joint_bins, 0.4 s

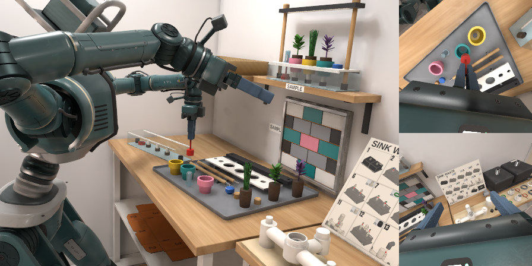R joints 1 112 25 128 -107 49 -123, 480 -303 424, 91 7 -40, 8 -100 0, 110. L joints 82 70 -74 115 -89 99 23, 397 319 171, 0 0 -100, 38 93 0, 5. Torso joints 357. Base. Camera 301 -1047 517, 9 97 -24, 100 -8 5

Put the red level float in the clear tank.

128 128 128 128 128 128 128 255 118 183 133 127 132 119 80 0 128 128 128 128
